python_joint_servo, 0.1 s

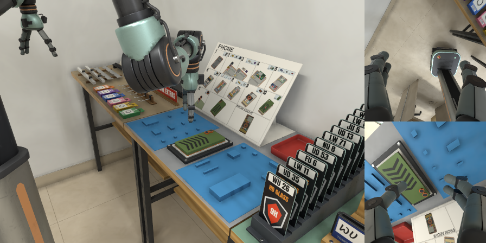R joints -8 18 101 18 -92 -17, 378 -331 884, 1 0 -100, 94 35 0, 68, tips 0 -43 145, 12 42 145, -12 42 145. L joints 14 20 103 21 -115 95, 468 332 1028, 0 0 -100, 0 -100 0, 126, tips 0 75 145, 12 -74 147, -12 -74 147. Torso joints 890. Base. Camera -427 -546 1283, 85 26 -46, 29 -96 0
right.servo_j([-0.133, 0.322, 1.757, 0.316, -1.608, -0.297])
right.gripper.move(0.068)
right.move_thumb(0.000, -0.043, 0.145)
right.move_index(0.012, 0.042, 0.145)
right.move_middle(-0.012, 0.042, 0.145)
left.servo_j([0.237, 0.344, 1.791, 0.373, -2.013, 1.653])
left.gripper.move(0.126)
left.move_thumb(0.000, 0.075, 0.145)
left.move_index(0.012, -0.074, 0.147)
left.move_middle(-0.012, -0.074, 0.147)
torso.move(0.890)
base.move(0.000, 0.000, 0.000)

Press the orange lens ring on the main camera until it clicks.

right.servo_j([-0.155, 0.282, 1.810, 0.280, -1.645, -0.289])
right.gripper.move(0.069)
right.move_thumb(0.000, -0.042, 0.143)
right.move_index(0.012, 0.043, 0.145)
right.move_middle(-0.012, 0.043, 0.145)
left.servo_j([0.239, 0.341, 1.788, 0.369, -2.013, 1.651])
